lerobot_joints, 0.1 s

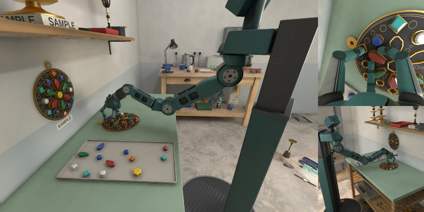R joints -27 49 66 17 -59 162, 654 337 25, 22 22 -95, -69 -66 -31, 38, tips 0 -27 153, 24 14 153, -24 14 152. Torso joints 511. Base. Camera -153 714 478, 63 -66 -40, -72 -69 0
{"j1.pos": -26.8, "j2.pos": 48.6, "j3.pos": 65.8, "j4.pos": 17.1, "j5.pos": -58.8, "j6.pos": 162.0, "grip.pos": 26, "thumb_x.pos": 0.0, "thumb_y.pos": -27.0, "thumb_z.pos": 152.5, "index_x.pos": 24.3, "index_y.pos": 14.1, "index_z.pos": 152.6, "middle_x.pos": -23.7, "middle_y.pos": 13.7, "middle_z.pos": 152.4, "t1.pos": 511.0, "forward.pos": 0.0, "left.pos": 0.0, "turn_left.pos": 0.0}

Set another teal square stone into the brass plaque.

{"j1.pos": -26.9, "j2.pos": 49.0, "j3.pos": 65.9, "j4.pos": 17.1, "j5.pos": -59.5, "j6.pos": 161.9, "grip.pos": 26, "thumb_x.pos": 0.0, "thumb_y.pos": -27.2, "thumb_z.pos": 152.6, "index_x.pos": 24.5, "index_y.pos": 14.0, "index_z.pos": 152.4, "middle_x.pos": -23.5, "middle_y.pos": 14.0, "middle_z.pos": 152.3, "t1.pos": 511.1, "forward.pos": -0.2, "left.pos": 0.0, "turn_left.pos": 0.0}
